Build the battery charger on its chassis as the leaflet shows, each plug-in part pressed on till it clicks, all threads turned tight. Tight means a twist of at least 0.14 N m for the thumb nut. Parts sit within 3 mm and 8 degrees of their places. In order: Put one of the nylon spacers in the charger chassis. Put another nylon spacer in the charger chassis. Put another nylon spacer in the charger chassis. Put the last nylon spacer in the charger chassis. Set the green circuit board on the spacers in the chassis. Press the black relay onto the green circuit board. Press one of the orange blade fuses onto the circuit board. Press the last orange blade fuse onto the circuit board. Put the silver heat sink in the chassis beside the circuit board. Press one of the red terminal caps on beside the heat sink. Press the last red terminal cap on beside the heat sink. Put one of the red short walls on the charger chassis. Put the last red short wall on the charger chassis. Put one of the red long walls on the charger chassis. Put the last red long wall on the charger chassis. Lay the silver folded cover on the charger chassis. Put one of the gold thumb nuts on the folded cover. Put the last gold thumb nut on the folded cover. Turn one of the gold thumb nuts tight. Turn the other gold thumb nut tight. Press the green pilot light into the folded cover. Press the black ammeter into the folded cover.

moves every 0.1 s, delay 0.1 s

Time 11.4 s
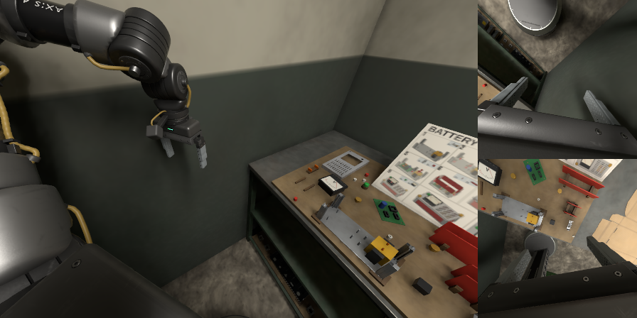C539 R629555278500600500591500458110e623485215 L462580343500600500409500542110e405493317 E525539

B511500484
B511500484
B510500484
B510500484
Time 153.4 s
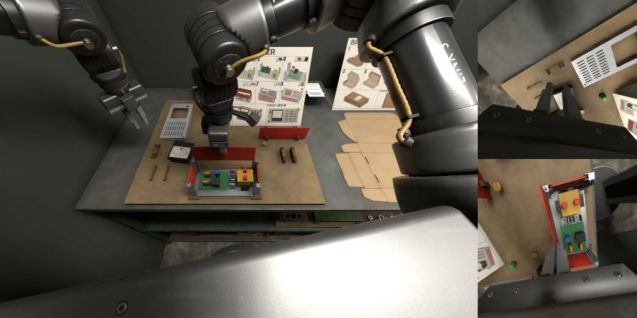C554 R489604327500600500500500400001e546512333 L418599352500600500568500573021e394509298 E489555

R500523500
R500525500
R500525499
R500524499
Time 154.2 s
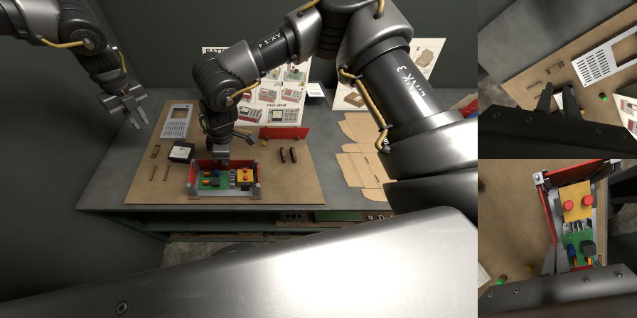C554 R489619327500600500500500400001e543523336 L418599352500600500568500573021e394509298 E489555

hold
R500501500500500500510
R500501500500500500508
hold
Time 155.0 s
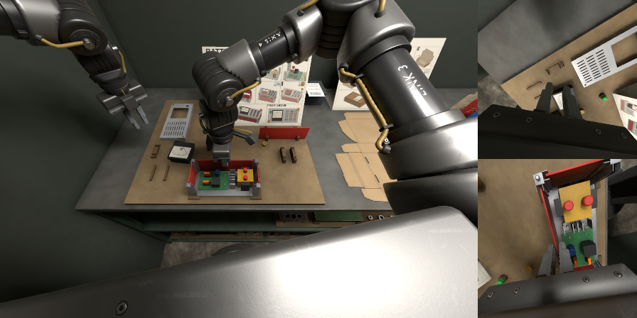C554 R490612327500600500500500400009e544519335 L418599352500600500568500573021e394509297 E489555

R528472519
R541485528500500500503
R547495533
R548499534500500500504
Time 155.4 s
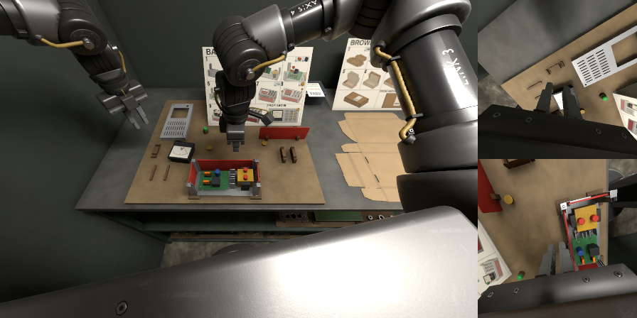C554 R505607338500600500500500400013e560514335 L418599352500600500568500573021e394509297 E489555

R548500533
R547500533e542499497
R548500533
R548500533
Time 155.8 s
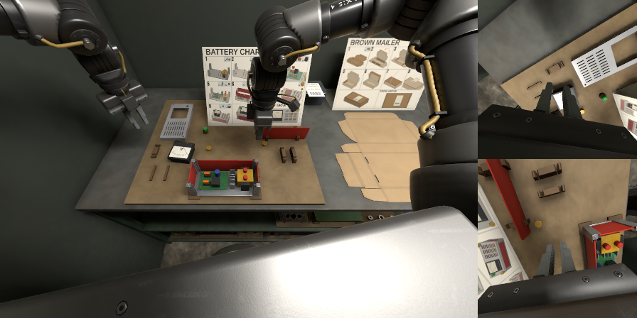C554 R525607352500600500500500400013e578514335 L418599352500600500568500573021e394509298 E489555

R548500533501500500500
R547500533501500500503
R544501531
R534505524
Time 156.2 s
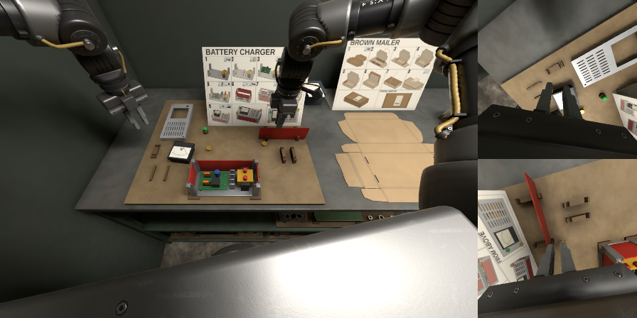C554 R541607363499600501500501400016e590516332 L418599352500600500568500573021e394509298 E489555

R518510513
R506510504
R501505501
hold
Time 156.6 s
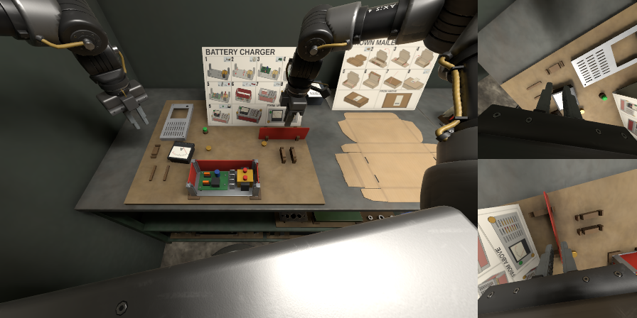C554 R546611367500600501500501400016e593519332 L418599352500600500568500573021e394509298 E489555

hold
hold
R499513500
R499525500499500500500
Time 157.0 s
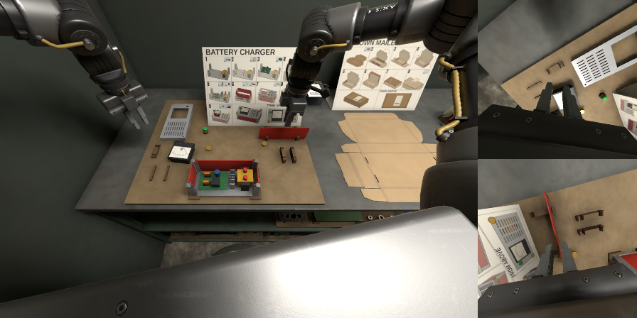C554 R546612367500600501500501400016e593520333 L418599352500600500568500573021e394509298 E489555

R499528500e494515507
R500521501
R500512499
hold
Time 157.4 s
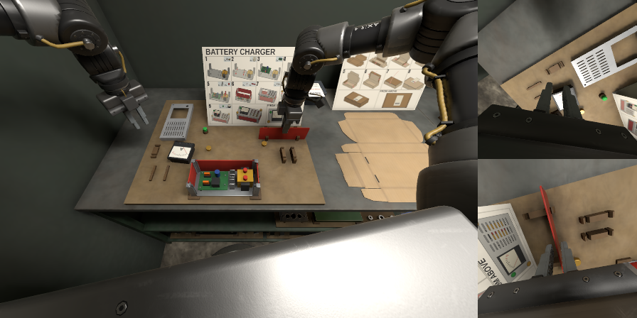C554 R546621367500600500500500400016e591524335 L418599352500600500568500573021e394509297 E489555

R500500499
hold
R500500501500500500484
hold
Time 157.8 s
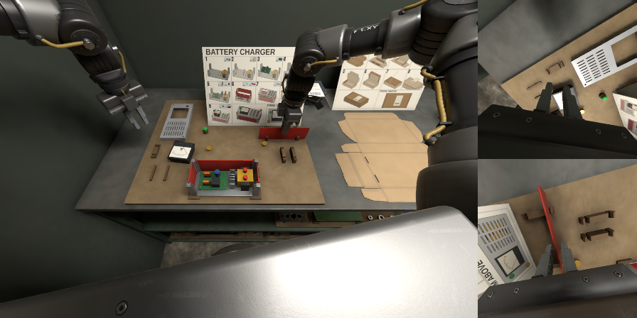C554 R546621367500600500500500400012e591525335 L418599352500600500568500573021e394509298 E489555

hold
R500499499
R500488499
R500469499
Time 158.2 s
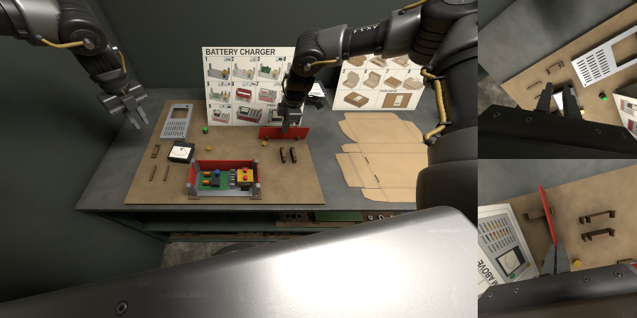C554 R546620367500600500500500400002e591524334 L418599352500600500568500573021e394509297 E489555

R499452497
R496443494
R487449486
R475464474
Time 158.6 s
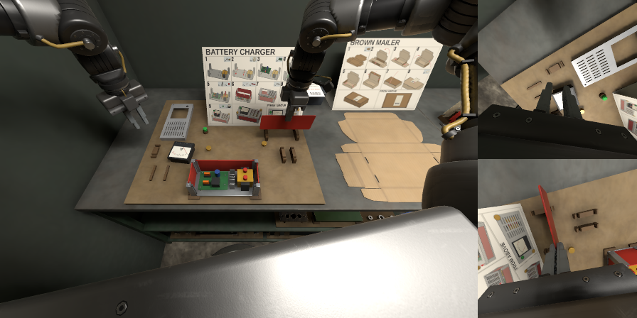C554 R543598364499600500500500400001e592512330 L418599352500600500568500573021e394509298 E489555

R466481463e485482496
R461492457e480487499
R459498455
R459500454
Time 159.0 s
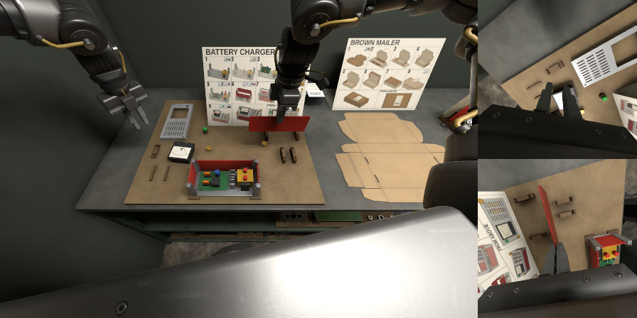C554 R529595349500600501500501400001e585507329 L418599352500600500568500573021e394509298 E489555

R460500455
R460500455
R459500455
R459500455e456492499
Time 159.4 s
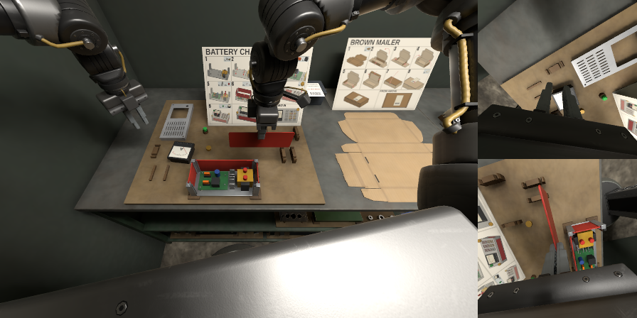C554 R513595331500600500500500400001e572505330 L418599352500600500568500573021e394509298 E489555

R458500454
R459500454
R460500455
R462501458
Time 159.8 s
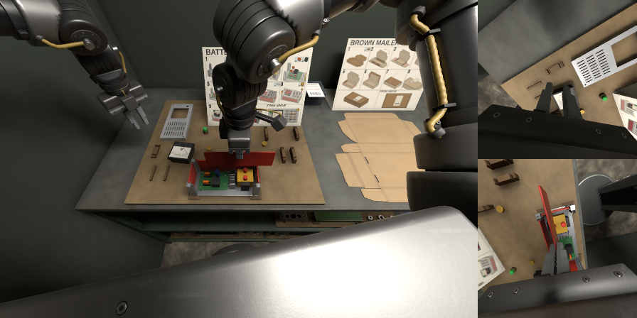C554 R495595310500600500500500400001e552502329 L418599352500600500568500573021e394509298 E489555

R470504467
R483510481
R494510493
R500506500
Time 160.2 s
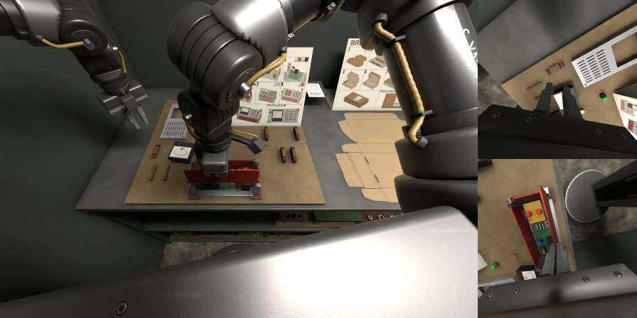C554 R489598303500600500500500400001e541504327 L418599352500600500568500573021e395509298 E489555

hold
R501500500
hold
hold
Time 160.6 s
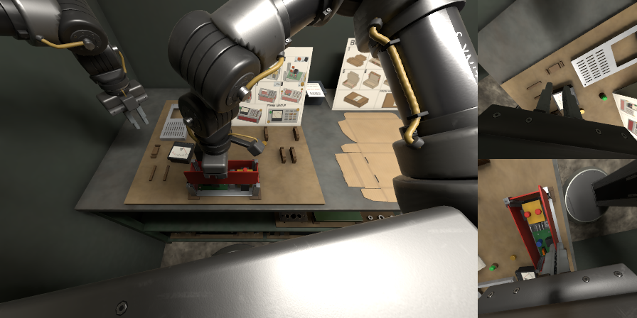C554 R489599303500600500500500400001e540504327 L418599352500600500568500573021e394509298 E489555

hold
hold
hold
hold
R499504499
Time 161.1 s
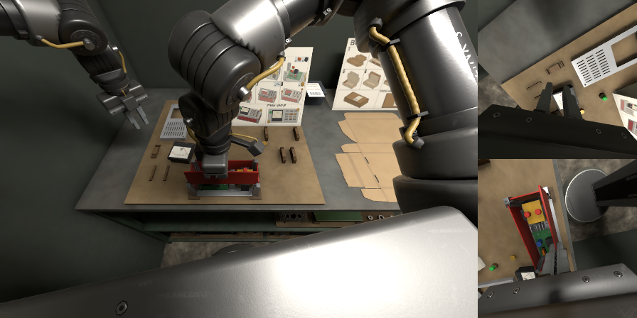C554 R489599303500600500500500400001e540504327 L418599352500600500568500573021e394509298 E489555

R499508500
R500510500
R500509500
R500513499e494507502
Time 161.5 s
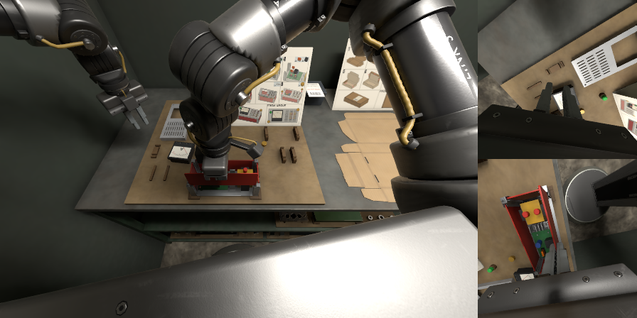C554 R488602303500600500500500400001e539507328 L418599352500600500568500573021e394509298 E489555

R500519500e492511503
R500523500
R500524500500500500500
R500525500
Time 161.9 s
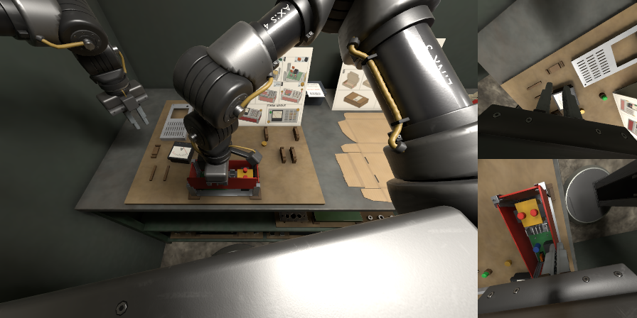C554 R488611303500600500500500400001e536513330 L418599352500600500568500573021e394509298 E489555

R501524500
R500518499
R500512499
hold
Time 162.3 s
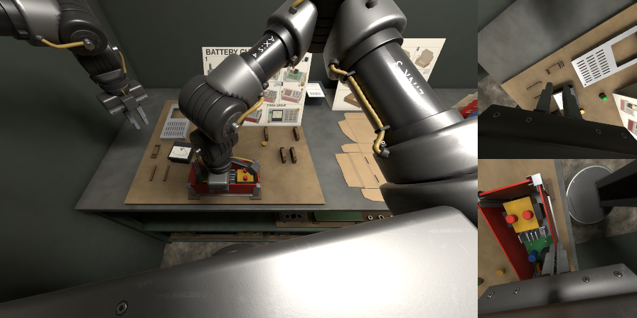C554 R488619303500600500500500400001e533519332 L418599352500600500568500573021e394509298 E489555

R500501500
hold
hold
R501500500500500500510
R501500500500500500508
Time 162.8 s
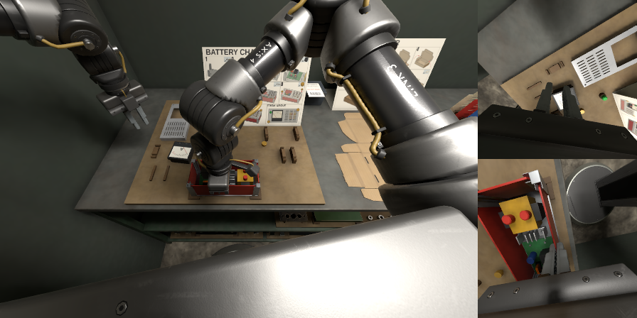C554 R488619303500600500500500400006e533520332 L418599352500600500568500573021e394509298 E489555

hold
hold
R501490501 L500500500500506500539e498503500
R504473502 L500500500500517500500e497505501
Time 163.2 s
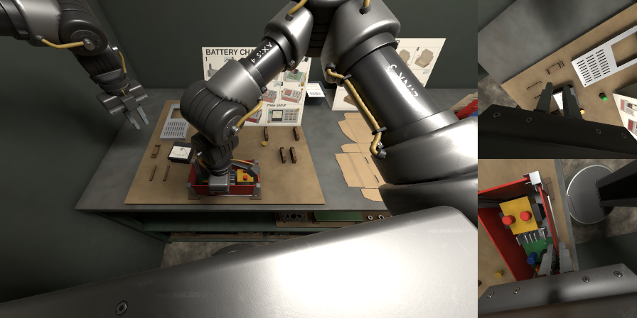C554 R489618304500600500500500400009e534519332 L418599352500600500570500571021e394510298 E489555

R514464508 L500499500500525500540
R530467516 L501498500500529500540
R543476523 L501499500500525500540
R548482526e559486501 L501500500500517500540
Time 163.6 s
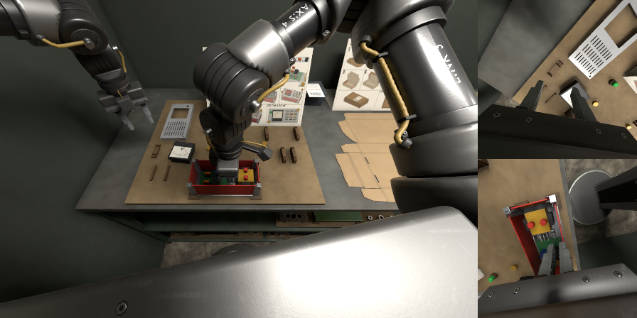C554 R501605311500600500500500400009e549509332 L418599352500600500592500539075e394510298 E489555

R549485527e560488498 L500500500500509500540e498502500
R546485525 L500500500500503500528
R538487521
R527491515
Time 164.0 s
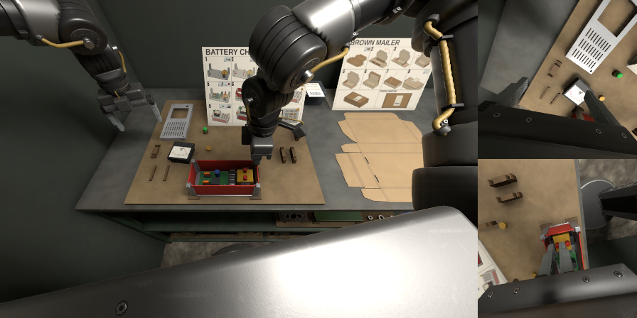C554 R518599320499600500500500400009e573505331 L418599352500600500594500535110e394510298 E489555

R515495508
R506498503
hold
hold
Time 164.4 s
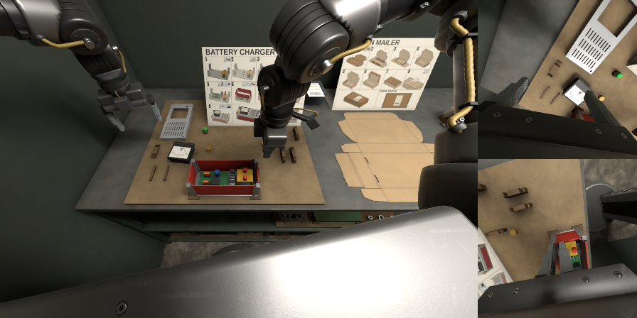C554 R521598321500600500500500400009e578505330 L418599352500600500594500535110e394510298 E489555

hold
hold
hold
B500500496
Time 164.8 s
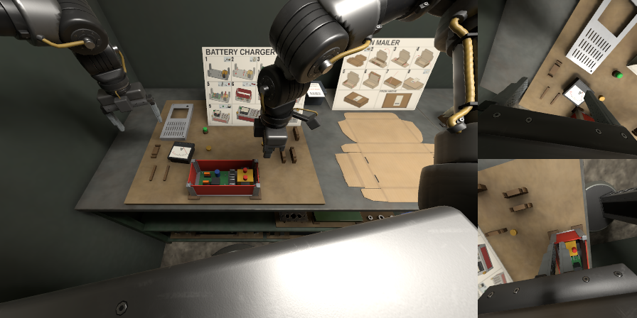C554 R521598321500600500500500400009e577505330 L418599352500600500594500535110e394510298 E489555

B500500483
B500500466
L503499501 B500500451
R504500501 L504499501500501500500 B500500439
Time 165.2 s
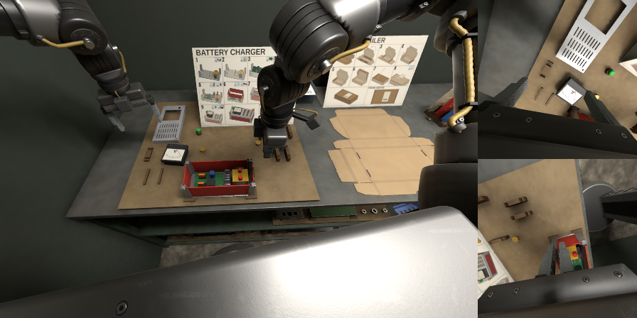C554 R521598321500600500500500400009e578505330 L419599352500600500594500535110e394510298 E489555

B500500433
B500500434
L500499499 B500500441
B500500451
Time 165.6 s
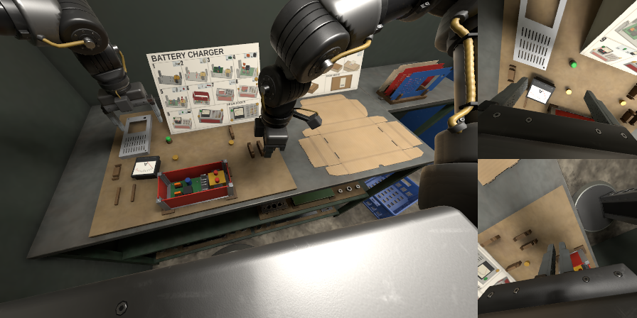C554 R521598321500600500500500400009e577505330 L419599352500600500594500534110e394510298 E489555

B500500466
L498500499 B500500484
R497500500
hold
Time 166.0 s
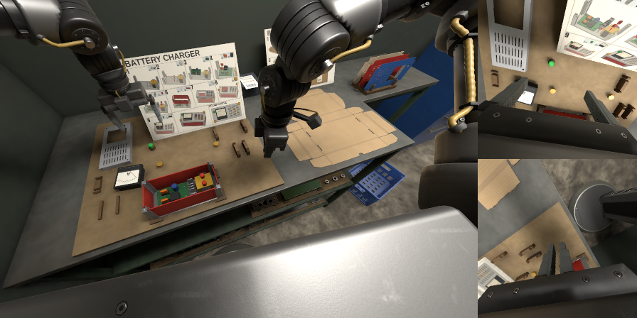C554 R521598321500600500500500400009e577505330 L418599352500600500594500534110e394510298 E489555

hold
L500500500
hold
hold
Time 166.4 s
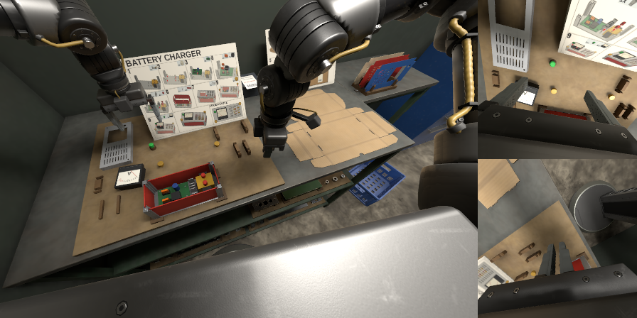C554 R521598321500600500500500400009e577505330 L418599352500600500594500534110e393510298 E489555

hold
hold
L481509503
L463518506e481520499
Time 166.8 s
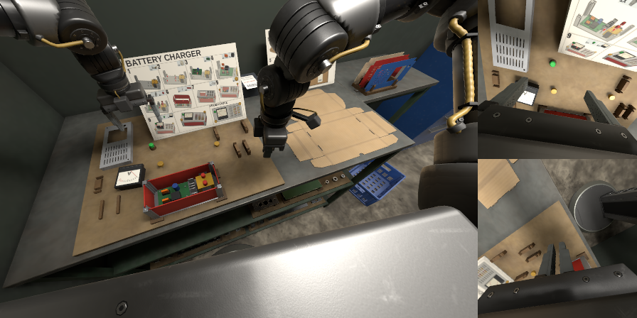C554 R521598321500600500500500400009e577505330 L414601353500600500594500534110e392511298 E489555

L449526507
L446528508
L444528508e482528500
L445527508e484531501
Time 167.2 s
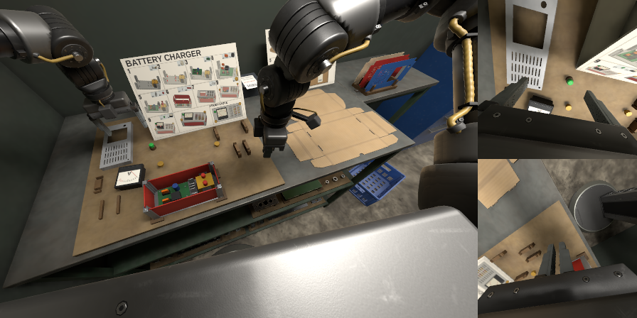C554 R521598321500600500500500400009e578505330 L395611356501600499594499534110e385521298 E489555

L448527508e488532502
L452526507e494528504
L467523505
L485518502
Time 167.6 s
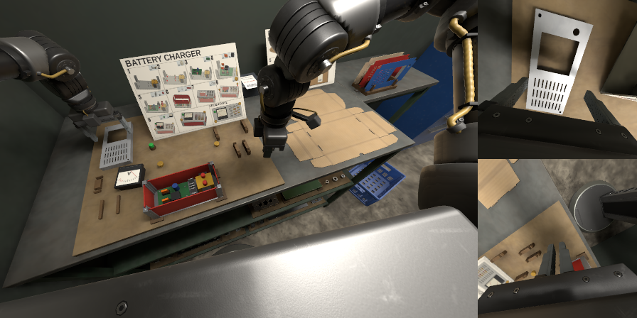C554 R521598321500600500500500400009e578505330 L376622359501600499594499534110e382533299 E489555

L497510501
hold
L501500500
hold
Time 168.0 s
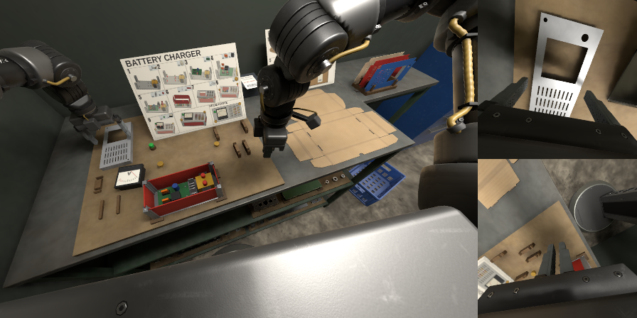C554 R521598321500600500500500400009e577505330 L375624359500600500594500534110e381535300 E489555

L500500500
hold
hold
hold
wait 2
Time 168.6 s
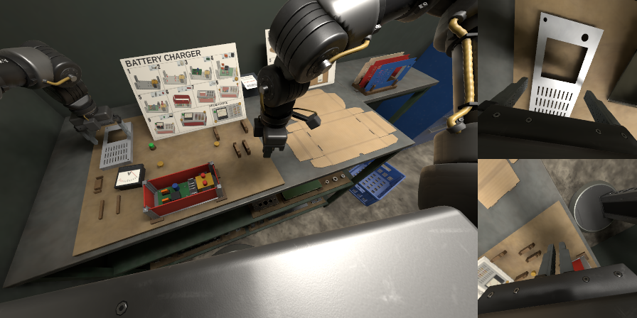C554 R521598321500600500500500400009e577505330 L375624359500600500594500534110e382535300 E489555

L501512500
L501522501e499520503
L501525500
L499518500
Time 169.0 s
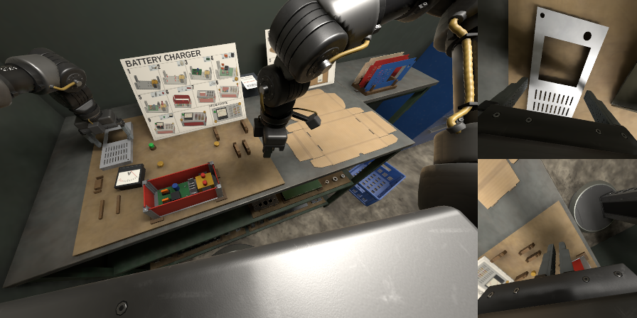C554 R521598321500600500500500400009e577505330 L376631359500600499594500534110e382540300 E489555

L499510500
L500503500500500500460
L501500500500500500460
L501499500500500500460
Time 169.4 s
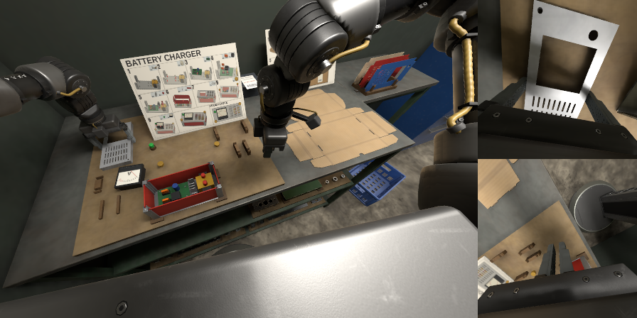C554 R521598321500600500500500400009e577505330 L376633359500600500594500534106e382542301 E489555

L500500500500500500490
L500497500500500500490
L500480500500500500490
L501460500
L503445498500499500500
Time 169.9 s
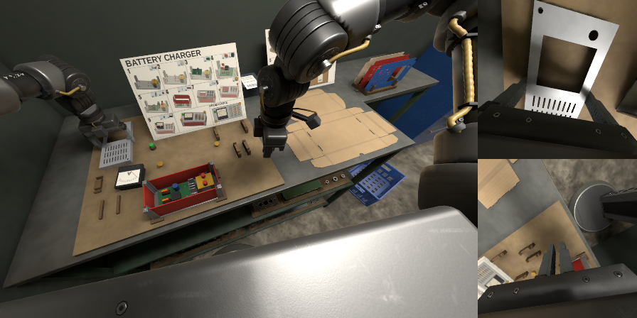C554 R521598321500600500500500400009e578505330 L376628359501600500594500534106e382537300 E489555

L509443493500495500500
L523454484500487500500e490468483
L537471475500480500500e485473479
L545487469500476500500e487478481
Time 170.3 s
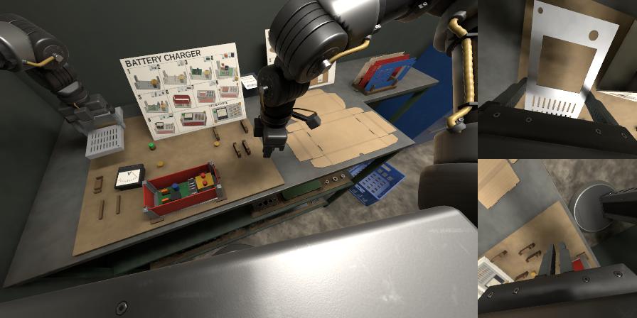C554 R521598321500600500500500400009e577505330 L384608354500600500587500549106e378525294 E489555

L549495467499473499500e489487485
L551498466499473499500e494490490
L552499465499472499500e499490494
L551500466499473499500e502492498
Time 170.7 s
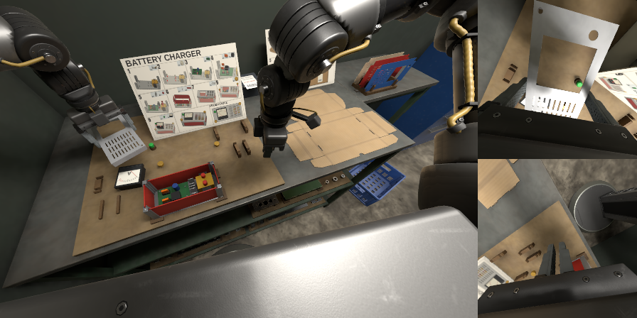C554 R521598321500600500500500400009e577505330 L404606340500600501563500578106e375519289 E489555

L551500466499473499500e505496503
L552500466500473499500e512490506
L551500466500473499500e517488508
L552500465499472499500
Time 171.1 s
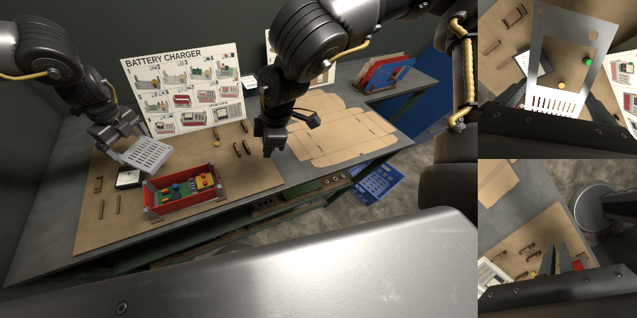C554 R521599321500600500500500400009e577505330 L421607329500600501533499594106e379516290 E489555

L551499466499472499500
L551500466499473500500
L551500466499473499500
L550501467499474499500e538493519
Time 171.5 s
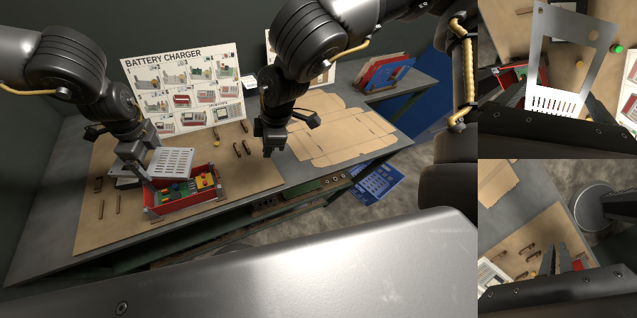C554 R521598321500600500500500400009e577505330 L444607313500600501490499599106e390514297 E489555

L545502470499476499500
L531507479499484500500
L516511489499492499500
L505509497
